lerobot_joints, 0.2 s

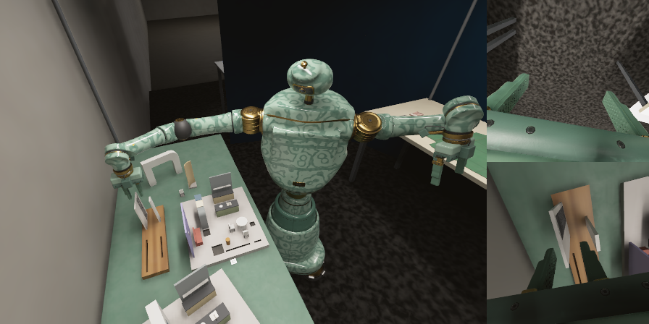R joints 91 74 -75 51 -136 118 86, 429 -676 201, 0 1 -100, -50 86 1, 36. L joints 67 96 -23 126 162 -149 129, 313 452 367, 20 16 -97, -60 80 0, 110. Torso joints 329. Base. Camera 1015 -50 908, -76 -19 -62, -21 98 -5
{"right_j1.pos": 90.9, "right_j2.pos": 74.3, "right_j3.pos": -74.9, "right_j4.pos": 51.0, "right_j5.pos": -136.5, "right_j6.pos": 118.1, "right_j7.pos": 86.0, "right_grip.pos": 33, "left_j1.pos": 67.3, "left_j2.pos": 96.4, "left_j3.pos": -22.5, "left_j4.pos": 125.7, "left_j5.pos": 162.1, "left_j6.pos": -148.8, "left_j7.pos": 128.9, "left_grip.pos": 100, "t1.pos": 328.9, "forward.pos": 0.0, "left.pos": 0.0, "turn_left.pos": 0.0}

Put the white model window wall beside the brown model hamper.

{"right_j1.pos": 90.6, "right_j2.pos": 73.9, "right_j3.pos": -74.8, "right_j4.pos": 49.2, "right_j5.pos": -136.3, "right_j6.pos": 117.0, "right_j7.pos": 85.1, "right_grip.pos": 33, "left_j1.pos": 67.3, "left_j2.pos": 96.4, "left_j3.pos": -22.5, "left_j4.pos": 125.8, "left_j5.pos": 162.1, "left_j6.pos": -148.8, "left_j7.pos": 129.0, "left_grip.pos": 100, "t1.pos": 328.9, "forward.pos": 0.1, "left.pos": 0.1, "turn_left.pos": 0.0}
